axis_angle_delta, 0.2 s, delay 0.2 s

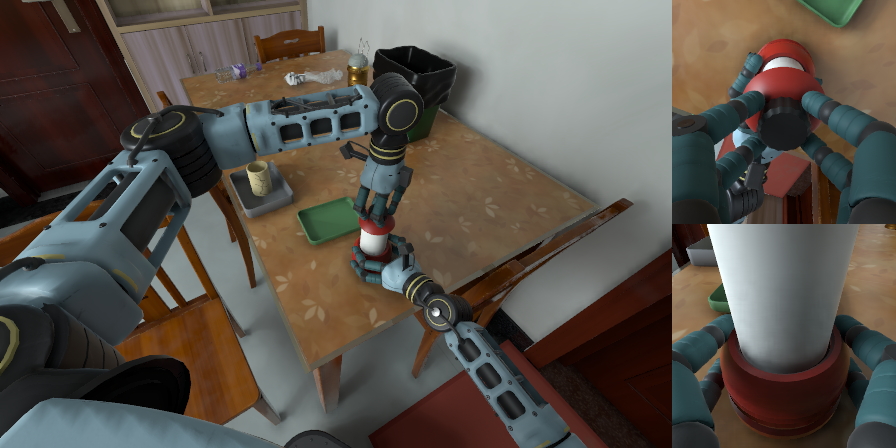R 526 139 36, 51 83 -24, 85 -52 0, 66, tips 20 -40 131, 19 42 131, -19 50 131, -19 -50 131. L 526 137 162, 0 -1 -100, 98 -18 0, 26, tips 19 20 130, 19 -22 132, -19 -21 131, -19 21 131. Base. Head 26 48. Camera 123 35 577, 60 29 -74, 44 -90 0

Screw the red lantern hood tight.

right position: 0.0 0.0 -0.3; rotation: -0.60 0.75 0.29 0.4; gripper: 5.1; thumb: -0.2 2.9 -0.5; index: 0.8 -4.7 -1.5; middle: 1.3 -5.5 -1.4; ring: 1.1 5.6 -1.6
left position: 0.1 0.1 -0.3; rotation: -0.01 0.01 -1.00 11.9; gripper: 1.1; thumb: 0.0 -0.6 -0.2; index: 0.0 1.2 -0.4; middle: 0.0 1.0 -0.3; ring: 0.0 -1.0 -0.3
base: 0.0 0.0 0.0
